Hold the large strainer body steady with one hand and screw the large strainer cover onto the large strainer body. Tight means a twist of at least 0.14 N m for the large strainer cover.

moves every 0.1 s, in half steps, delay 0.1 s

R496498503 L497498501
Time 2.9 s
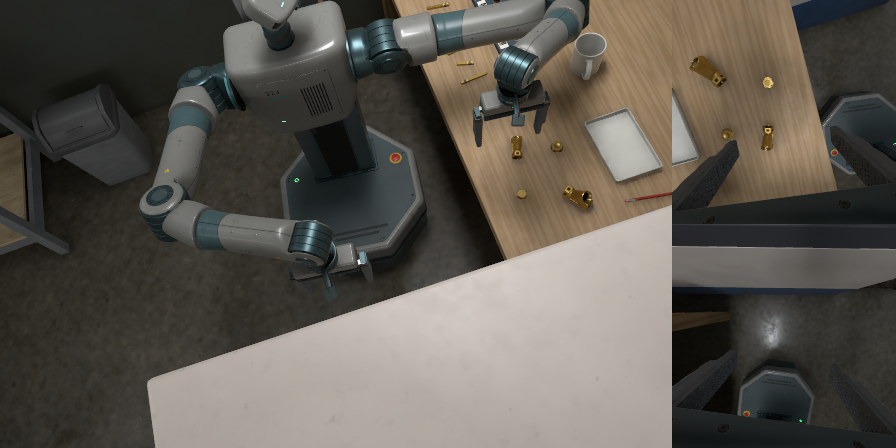C565 R440808339500600500401500486128e360752367 L541817428500600500401500486128e579788493

hold
R497500501e504500497 Le500498500
Re504496497 L498500504
Re503492495 Le499498502
Re501490494 Le499496502
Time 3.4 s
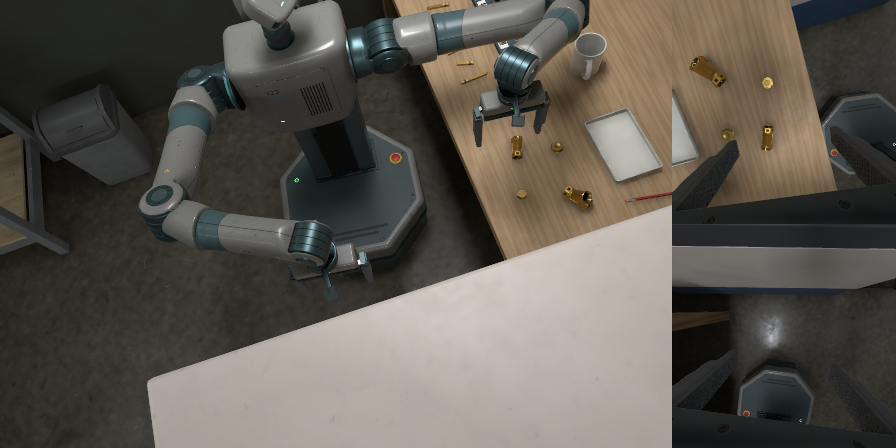C565 R440808339500600500401500486128e360751367 L541817428500600500401500486128e579788493

R498500504e499486493 Le498492504
Re498482490 Le498494504
Re498480490 Le498492504
Re498478490 Le497492505
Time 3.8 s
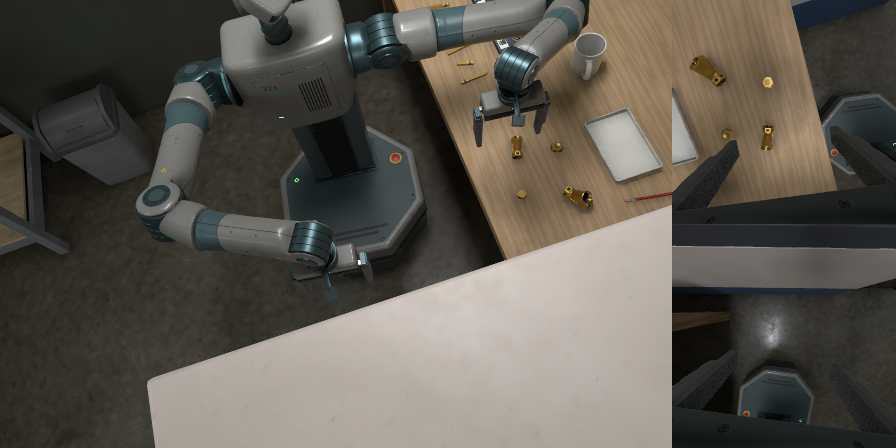C565 R440808339500600500401500486128e359749366 L541817428500600500401500486128e579787494

Re500478491 Le495492506
Re500478491 L497498501e495490506
Re500476491 Le494488508
Re500476491 Le493486510
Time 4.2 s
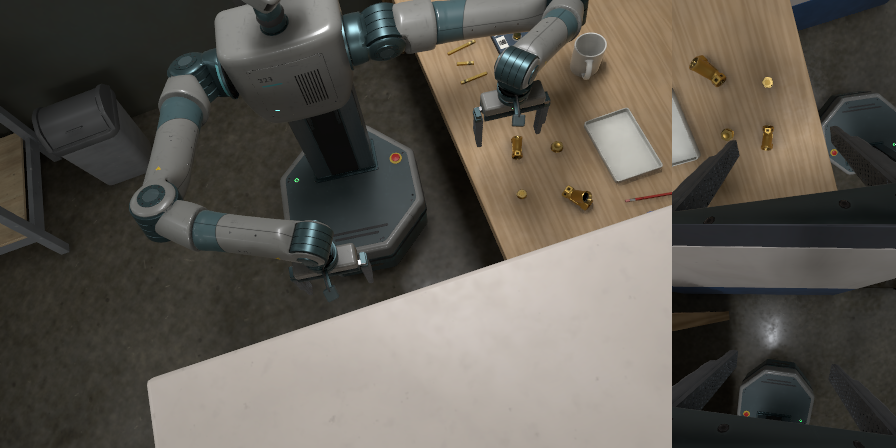C565 R440808339500600500401500486128e359745364 L541817428500600500401500486128e578786494

Re500476491 Le493486510
R497496501e501480494 Le493488510
Re501482494 Le494488508
Re502484496 L499496502e495488506
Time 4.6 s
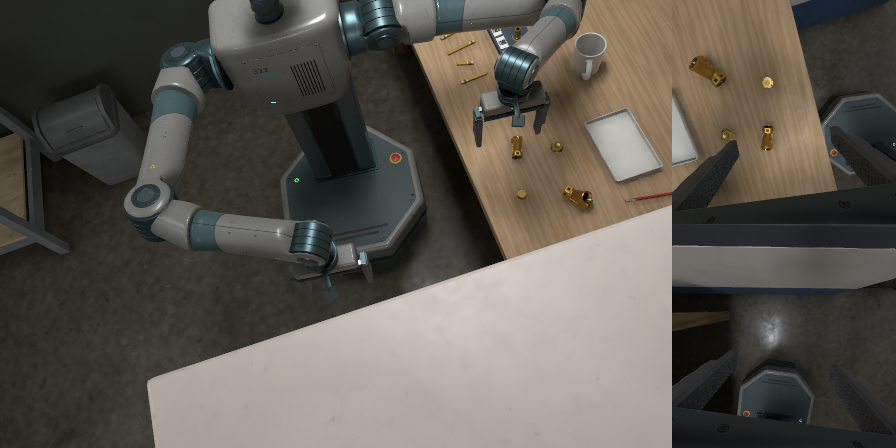C565 R440808339500600500401500486128e358740363 L541818428500600500401500486128e576784496

Re502488496 L499494502e495488504
Le496490503
hold
hold
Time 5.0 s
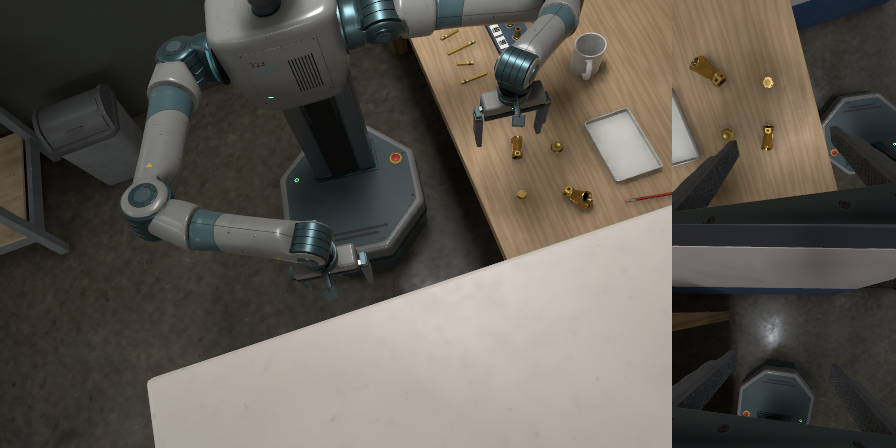C565 R440808339500600500401500486128e358738362 L541817428500600500401500486128e576783497

hold
hold
R509500514500494496500 L510504494500494500495e503486504
R522508527501484489492 L526512484500488500482e504472509
R546520551502470479500 L553526467500476500500e507456513
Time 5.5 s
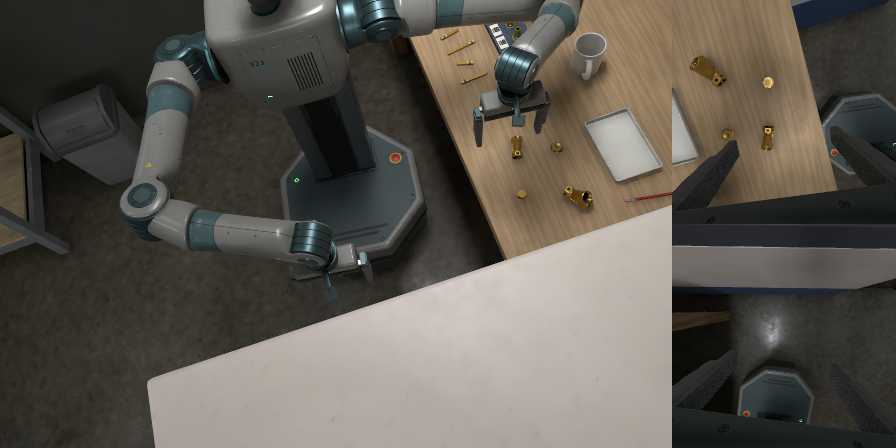C565 R441808339501600500401501484128e358738362 L542818427500600500401500484112e576782498

R565530570504458471486 L576538453498466499486e506454505
R582538585501448462500 L596548441498458499500
R593542595499444459493 L605556435499452497485
R597544600496442455500 L612558432499450497500
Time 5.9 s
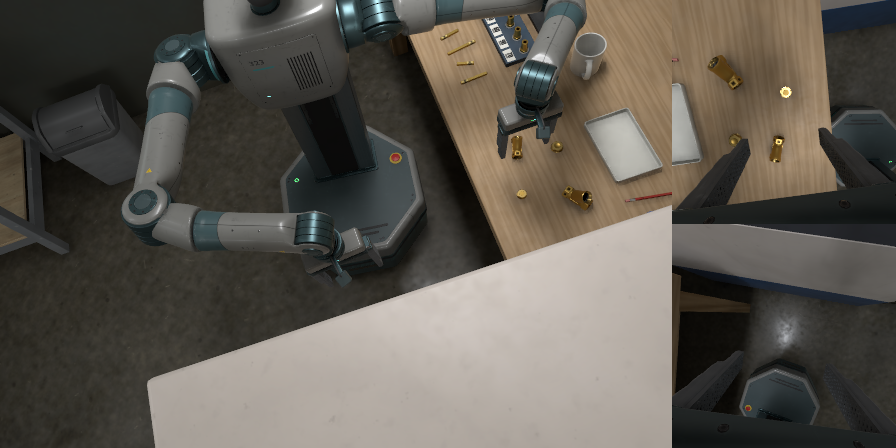C565 R450813348514599503407514466113e356744361 L552823421499600501405499470096e577776499

R599544600494442454494 L613558430497450496487
R596544601491442452500 L612556432497450496500
R598542602487444451493 L606552433497454496494
R596544601484446452500e516590504 L592542444497460496500
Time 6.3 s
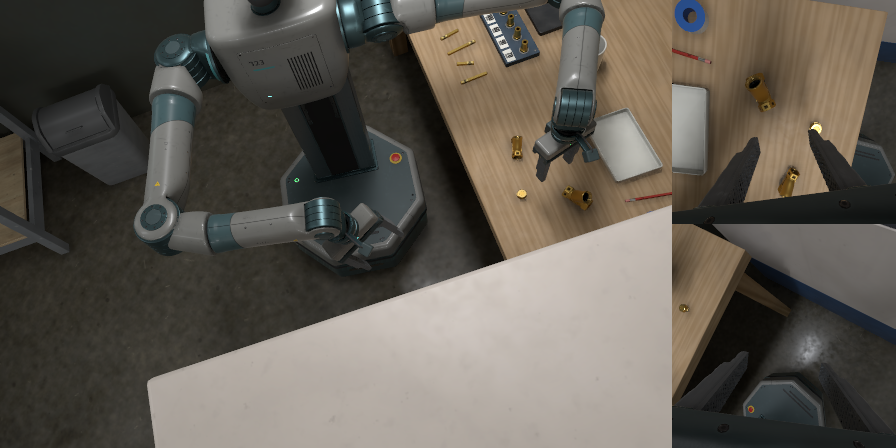C565 R466820364536593508429532438100e356757360 L570833409499600501417500445068e579764493

R598544602481448450493e523590507 L572530456497470496500
R596544601476450450500 L543518473496480498500
R598544602475450449493 L520508488496490498500
R598544602470454449500
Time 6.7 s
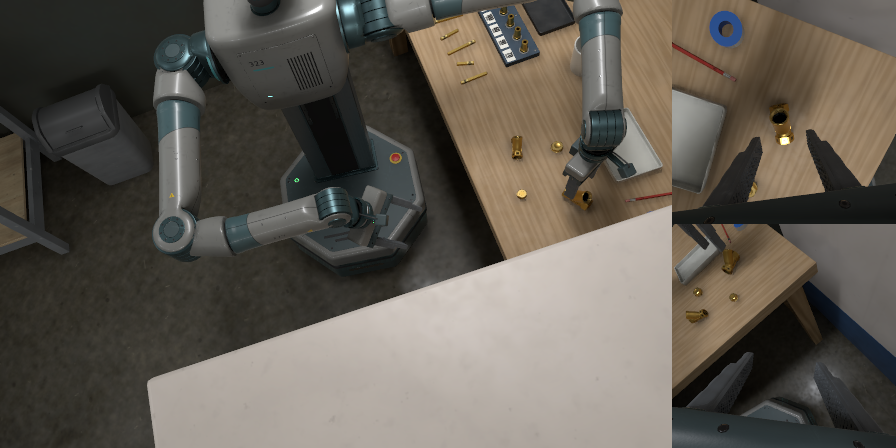C565 R482828380556582513461540417086e360771361 L583840401500600501429501430062e578747482

R598544602468456448493
R596544601465460446500
R596544601464462448494
R595544599462466447500
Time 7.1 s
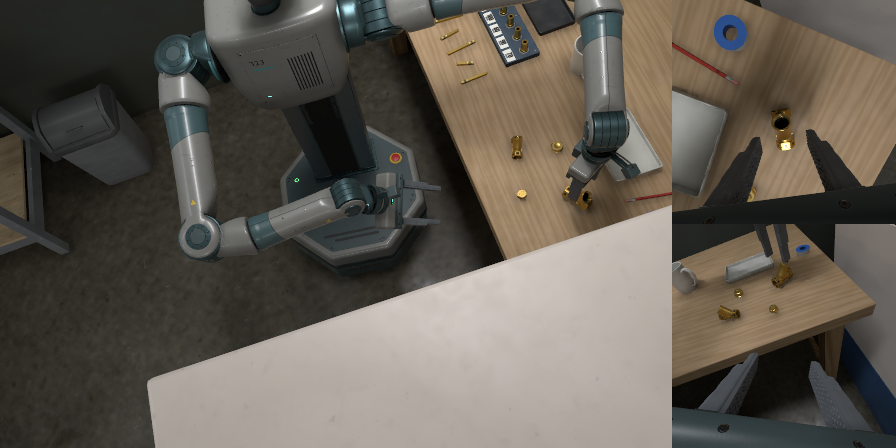C565 R498835396574566517494531405072e366788365 L583840401500600500430500429062e578747482

R591542594463470449497
R576536580467476456500
R557526561473482466500
R533518537
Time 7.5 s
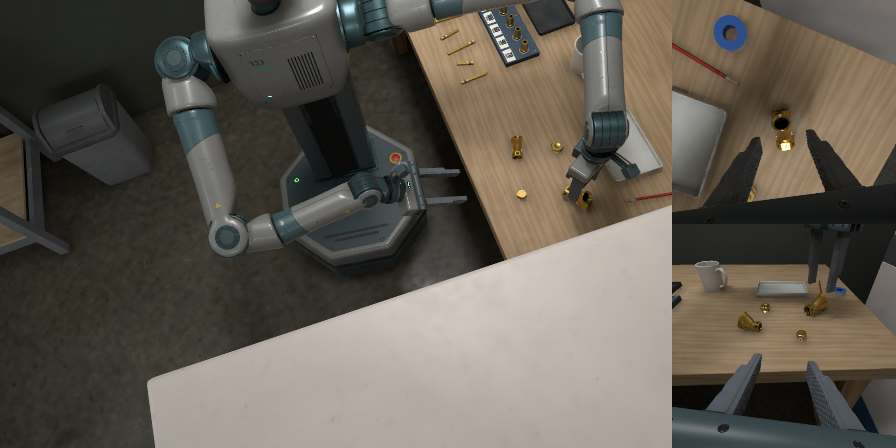C565 R515843412587545520519507402063e375810375 L584840401500600500430500429062e578747482

R515508519492496489500
L497496501
hold
hold
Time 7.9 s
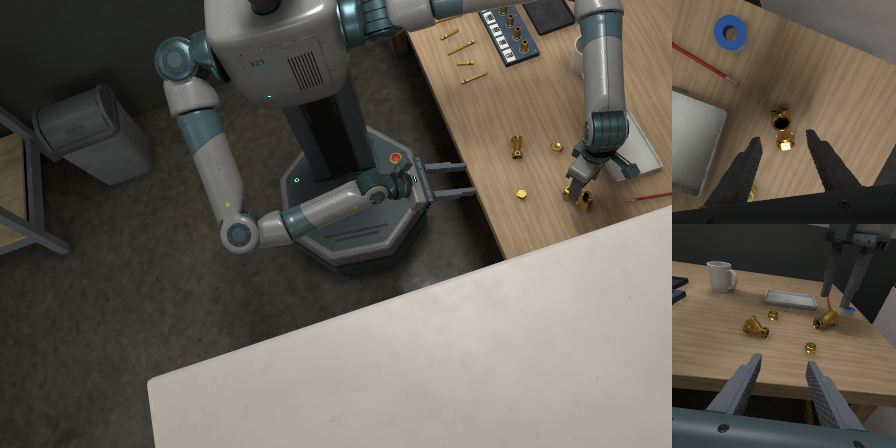C565 R518845415589541521523500403063e376813377 L583840400500600500430500429062e578746482

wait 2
L498496504
L496494507
R496496503
L495494506
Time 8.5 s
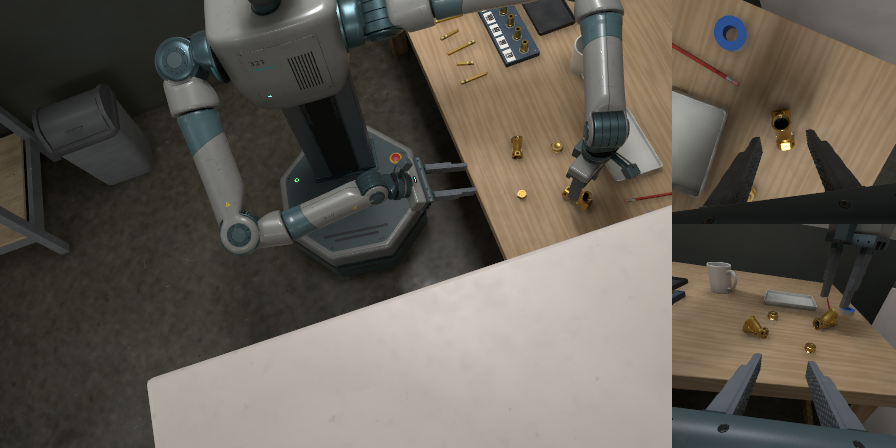C565 R518845415589540521523500403063e376813377 L583840401500600500430500429062e578746482

hold
hold
hold
L499508502
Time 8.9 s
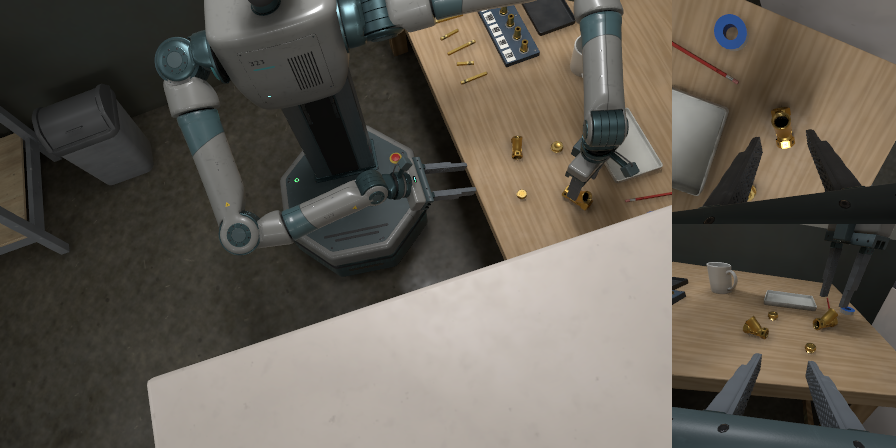C565 R518844415589540521522500403063e376813377 L583840401500600500430500429062e578747483

L501520503500500500497
L501540503
L502556501500498500497
L500564500
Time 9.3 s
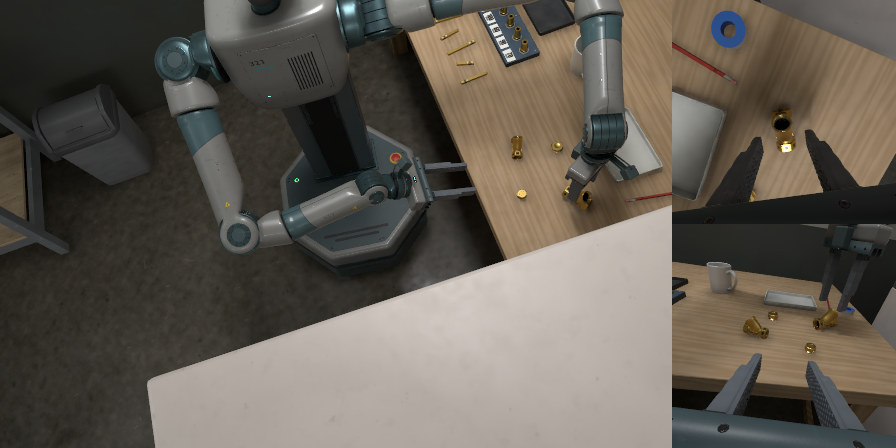C565 R518844415589540521522500403063e376813377 L583844401500600500430500429058e578747481

L500560500
L499546502
L499530502
L498516504
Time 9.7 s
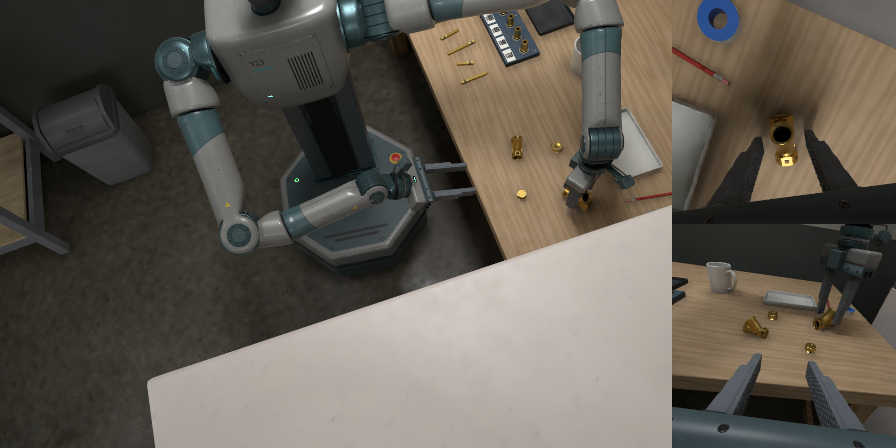C565 R518844415589540521522500403063e376813377 L584855401500600501431500428058e578746475

L499506502498500499460
L498500504500500500460
L496498503500500500460
L496498503500500500470
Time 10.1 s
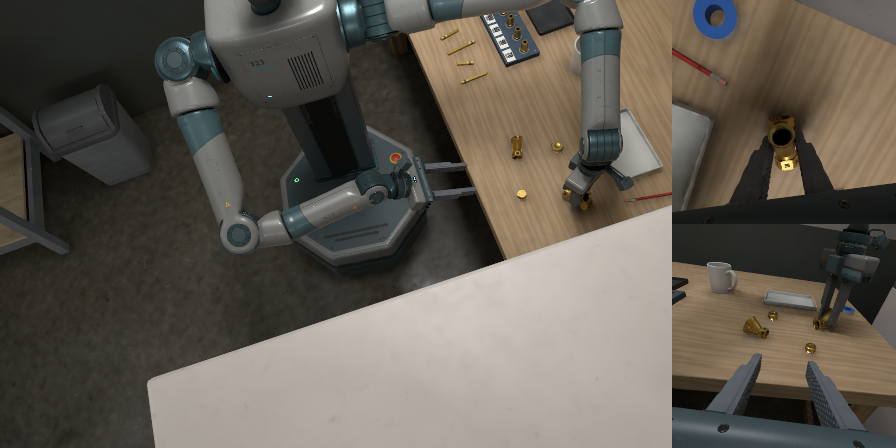C565 R518844415589540521523500403063e376813378 L584856401500600500431500428030e578746475

L496496503
L496488503
L496478503
L494460504500498500500
L487446507500492500500e502506530
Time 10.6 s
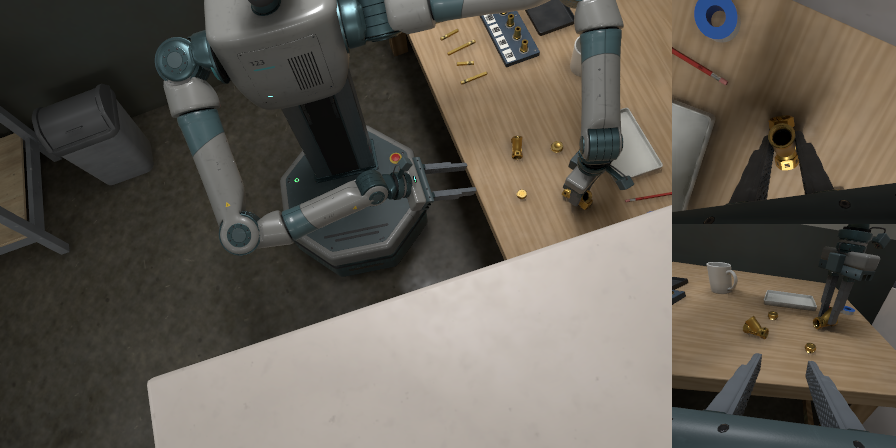C565 R518844415589540521523500403063e376813377 L584853401500600500431500428030e578746476

L465444516500480500500
L438454524500464500500
L406470539500446500500
L381484547500432500500
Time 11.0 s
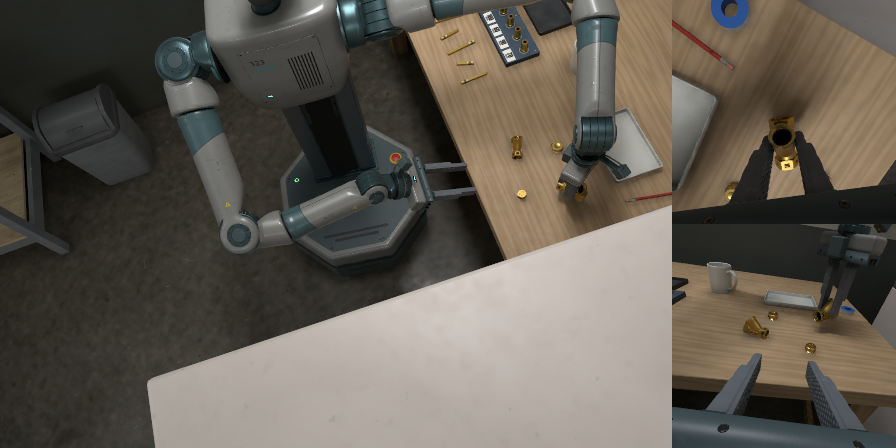C565 R518844415589540521523500403063e376813377 L578847403500600500440500420030e579749482

L367492553500422500500
L362496555500420500500
L362496555499418502500
L366500555499420502500
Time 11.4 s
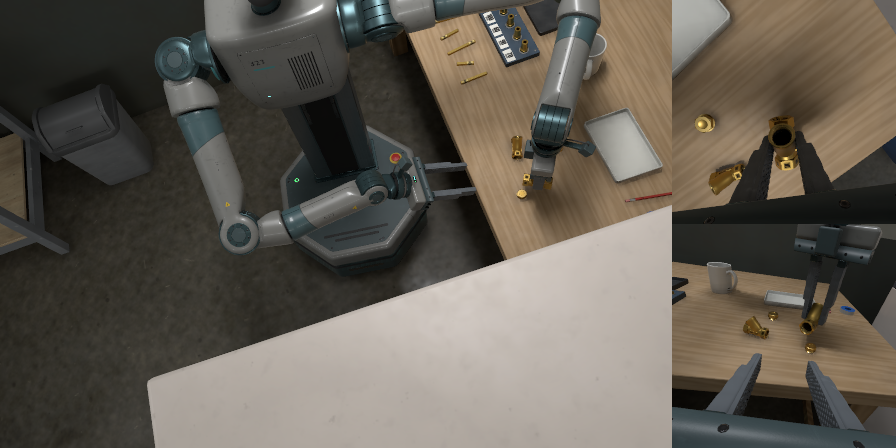C565 R518844415589540521523500403063e376813377 L554846412501600500484500401030e579761492

L381510547501430503500
L403522540501444503500e503446463
R497498501 L437536526501464503500e501438455
L462546517501478503500e500456460
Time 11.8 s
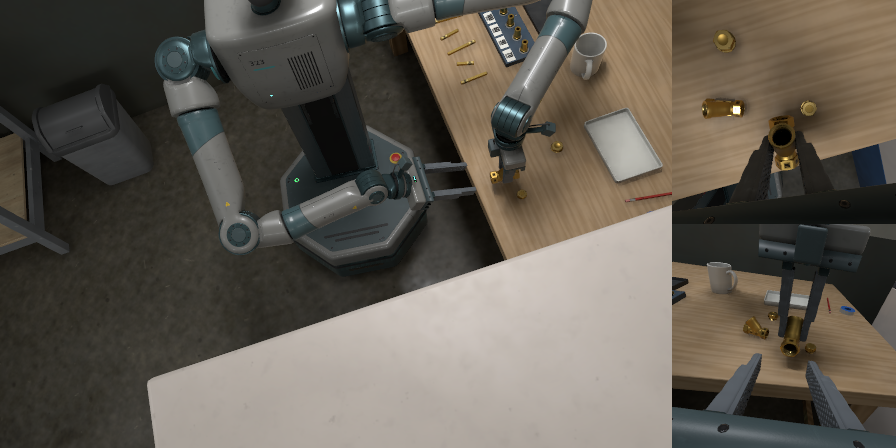C565 R518844415589540521523500403063e376813377 L538849419501600500518500402030e579755488

L483542507e500466464
L494532504e499482472
L497516501e498490481
L497508501500500500528e501490489
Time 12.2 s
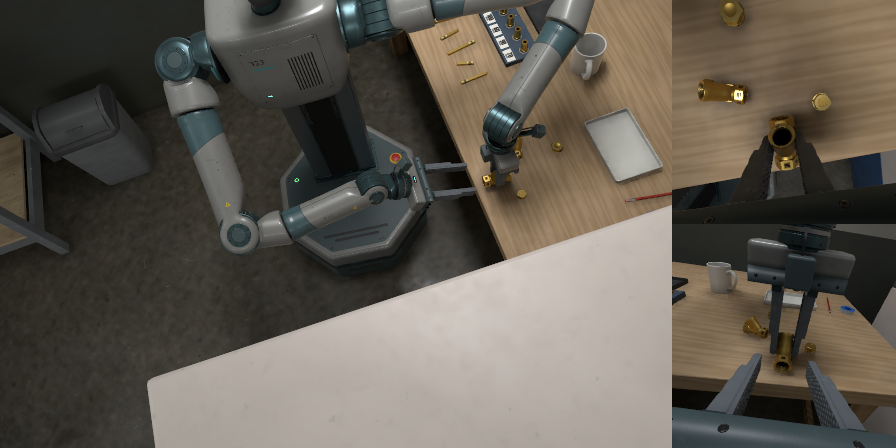C565 R518844415589540521523500403063e376813377 L536855419500600500523500403030e579752484

Le501494494
hold
hold
hold
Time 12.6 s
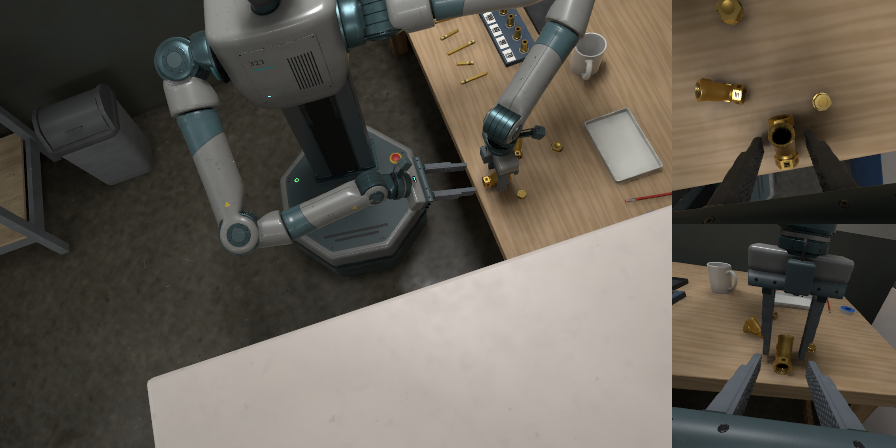C565 R518844415589540521523500403063e376813377 L536856419500600500523500403058e579751482

hold
R511504505 L498486504
R523510507 L498474504
R537516512 L498454504
R540518514 L503440504
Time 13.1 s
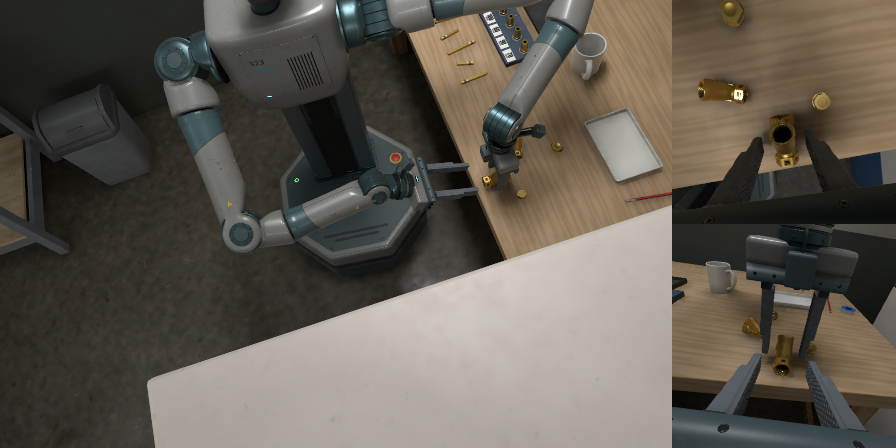C565 R520846415589540521523500403063e378813378 L536853419500600500523500403058e579752484

R529514510 L518436509498496499500
R514508507498500499500 L531444518498492499497e487638581
R504502502 L553462532500484500500e474666590
L580478546501476498500e461648588
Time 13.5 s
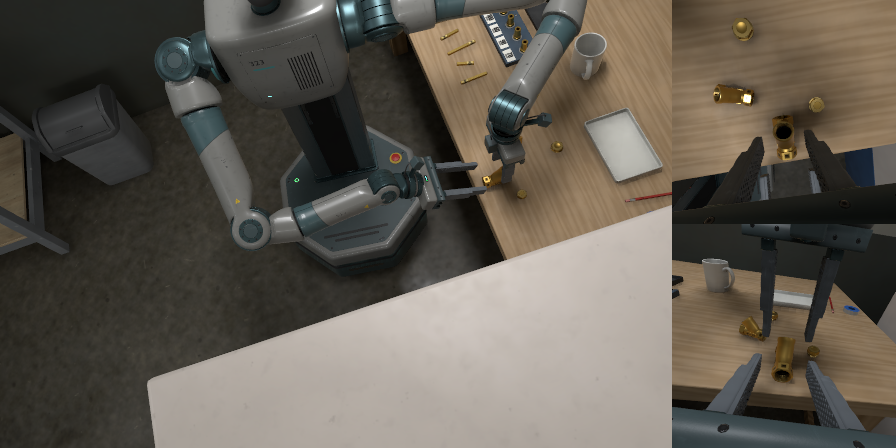C565 R525848417589540521523500403063e383815380 L540843421499600499526499403055e577773498

L603492558503470499500e455626592
L621500567503466499500e458582591
L627506572503464499496e466538588
L629506573502464496500e472510580
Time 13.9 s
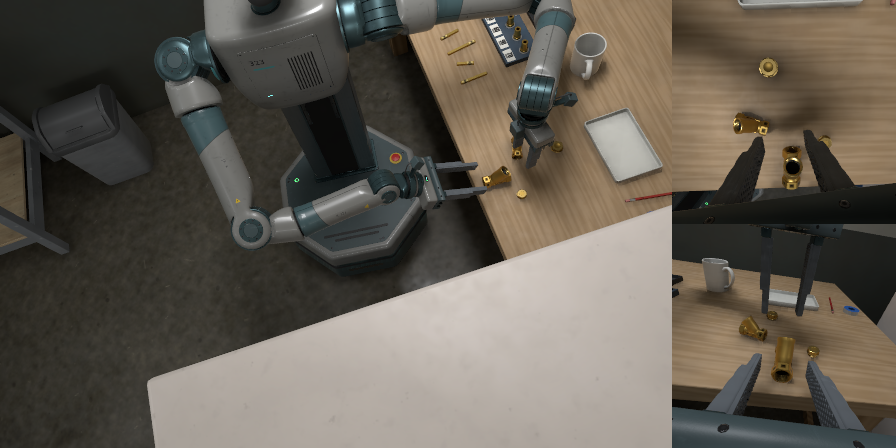C565 R525848417589540521523499403063e383814380 L555843428499600499540500408051e572789509

L616504564502468496500e477504562
L595502551502474496500e483506543
L567500537502482496500e488508523
Le495500513
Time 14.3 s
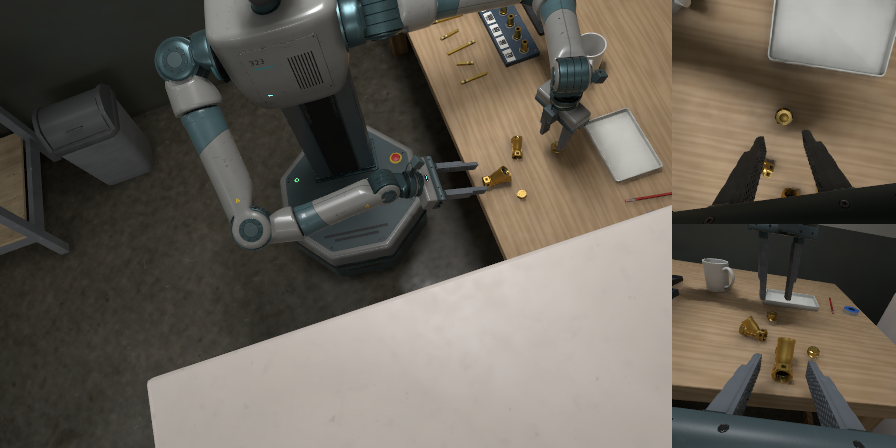C565 R525848417589540521523499403063e383814380 L573844438499600499555500417051e567792521

hold
L504498505
hold
hold
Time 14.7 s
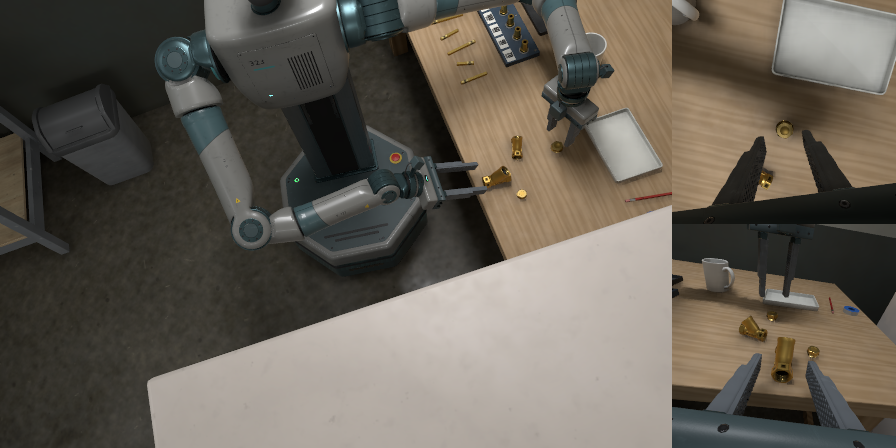C565 R525848417589540521523499403063e383814380 L577844440500600500558500418051e566792523

hold
hold
hold
L498498499
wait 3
L497496501
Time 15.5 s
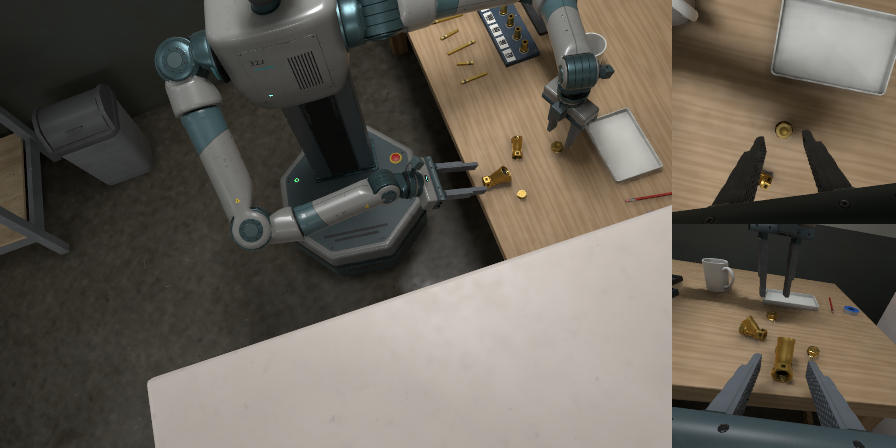C565 R525848417589540521523499403063e383814380 L577844439500600500558500418051e567792522

hold
R499498502 L497498501
R507502504 L497508501
R519508507500500500497 L497520501500500500497
R535516511 L496538503
R549522514501500503500 L496552503
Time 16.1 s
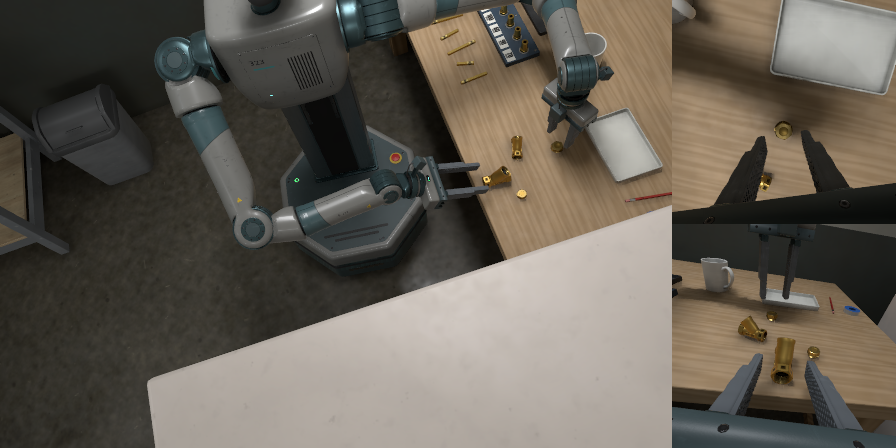C565 R528849417589540521523500403060e386815381 L577847439500600500558500418048e566792523

R554524514 L496556503
R552520513 L497552501
R537514510500500500500 L497536501
R523510507 L497522501
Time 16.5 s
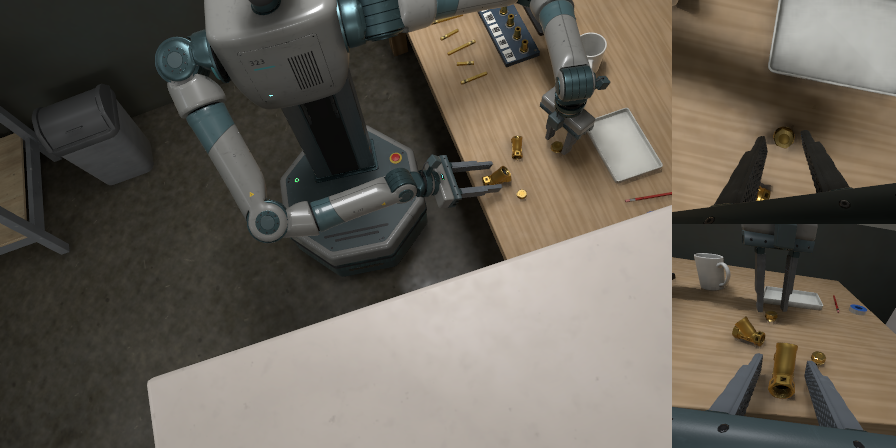C565 R536853419589541521523500403060e395814385 L577856439500600500558500418048e565794523

R512504504 L496510503
R504500502500500500460 L497502501498500499460
R501498503500500500460 L497500501500500500460
R499498502500500500460 L497498501500500500469
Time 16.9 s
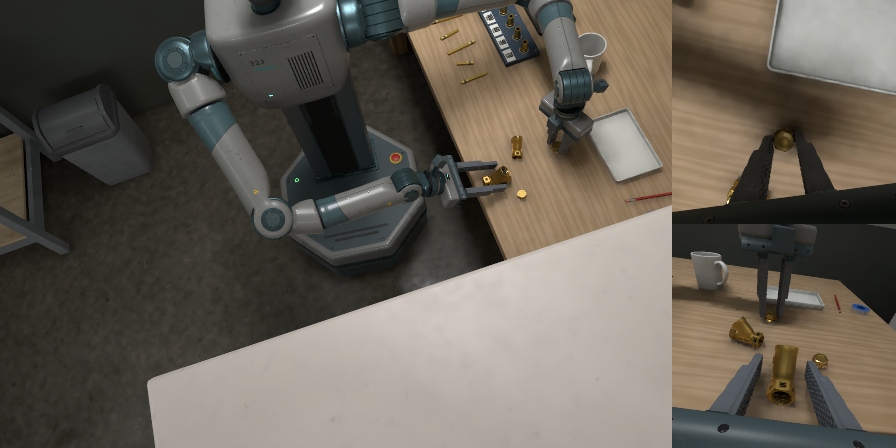C565 R538854420589541521523500403045e396814385 L576857439500600500558500418026e565795523

R499498502500500500470
L497496501
L497488501
L497474501499498502500
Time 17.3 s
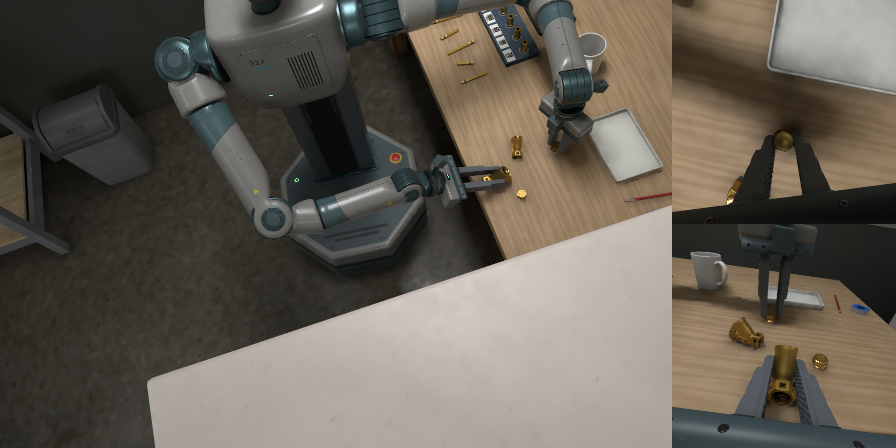C565 R538854420589541521523501403029e396813385 L576857439500600500558500418026e565795523

L490452497498494508500
L480432494496488516500
L463416485493480530500e511488483
L448410475493472544500e516476481
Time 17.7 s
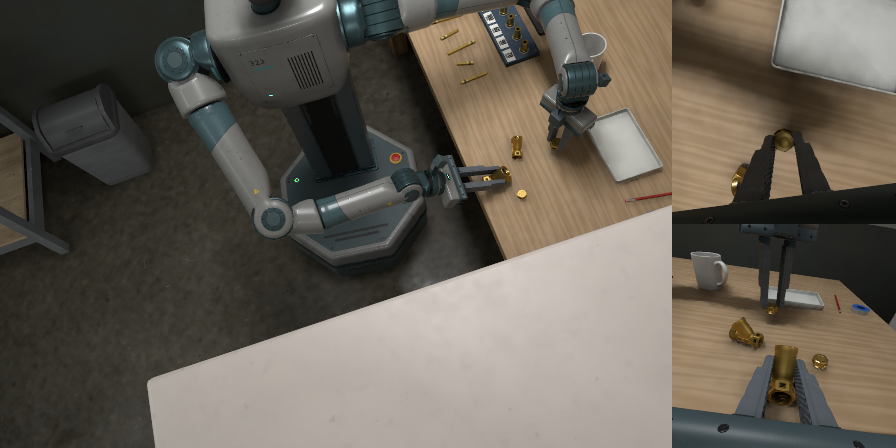C565 R538854420589541521523501403029e397813385 L574848438492600498562503422026e566795522

L435416469494464555500e520468479
L429430463497460562500e516478477
L426458464500460565500e509494482
L427482462502462566500
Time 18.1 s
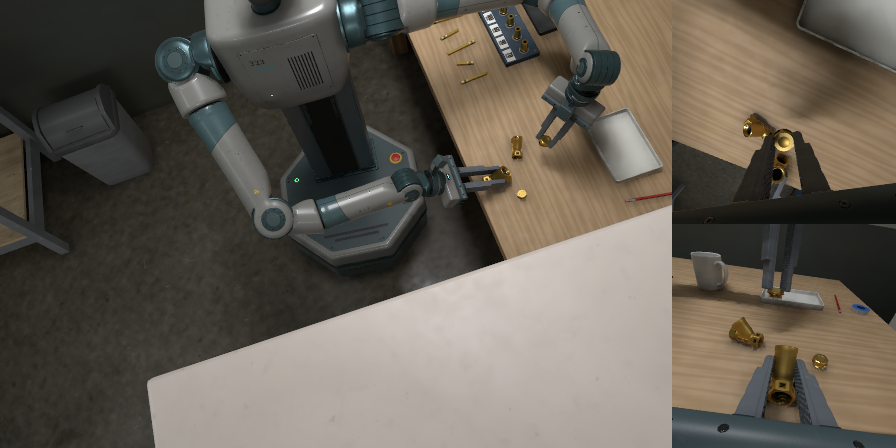C565 R538854420589541521523501403029e397813385 L565838433466594492572520434026e568791520

L430506466505466565500
L438518468506470559500
L451520477506476546500
L467516485505484530500
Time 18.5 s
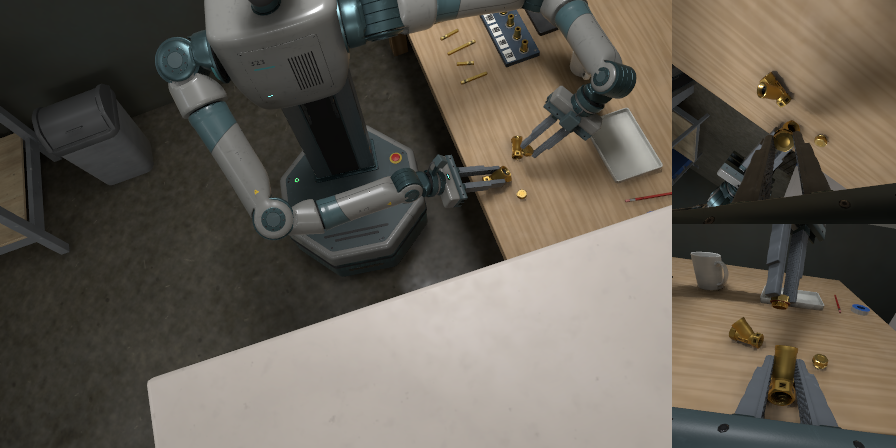C565 R538854420589541521523501403029e396813385 L554839428438577486571548448026e568793517

L481508493
L492502498501496507500
L496498500
hold
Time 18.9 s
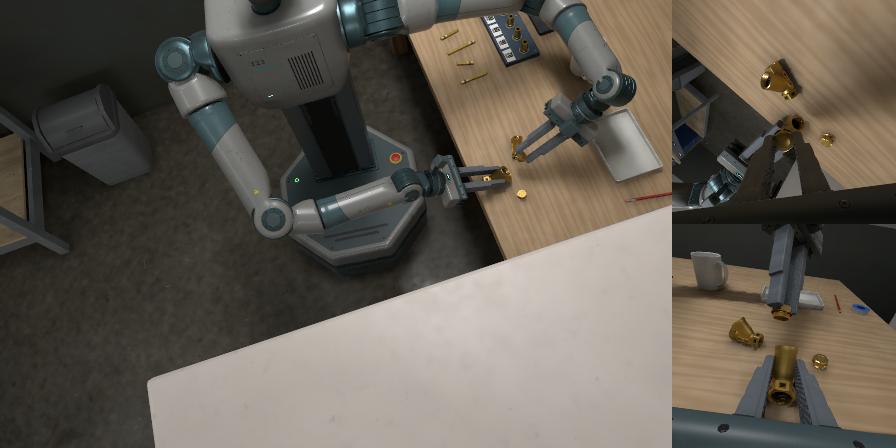C565 R538854420589541521523501403029e396813385 L551840426431571484568556453026e568795517

hold
L492502498
L484506492
L472514484
L466518478
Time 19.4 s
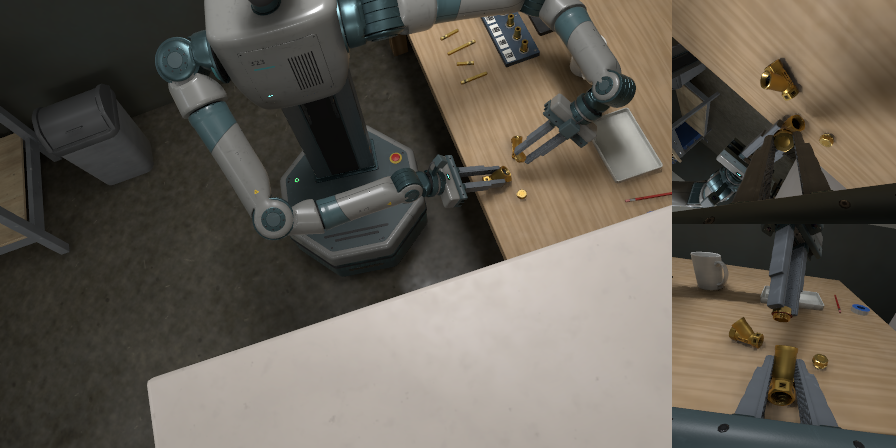C565 R538854420589541521523501403029e396813385 L550841426431570484568556453026e568795517

L464520477
L469518482
L475514487
L480510494
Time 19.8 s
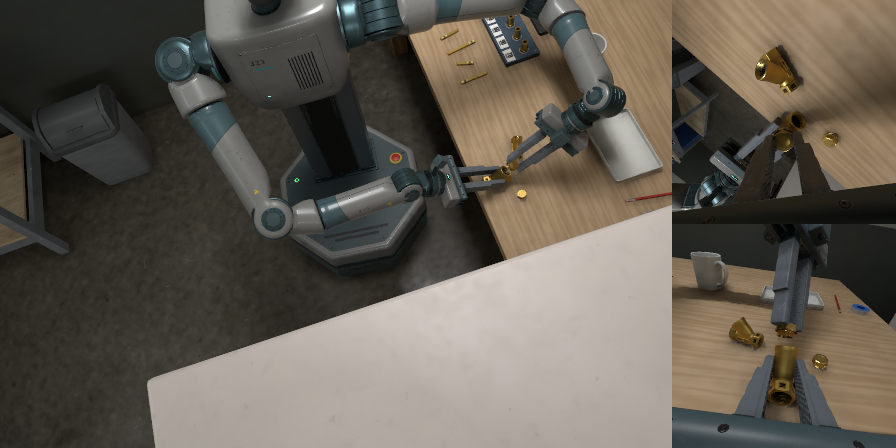C565 R538854420589541521523501403029e397813385 L545844422431570484568556453026e568796515

L486508497
L491506500
L493502501
L495500502494506499500
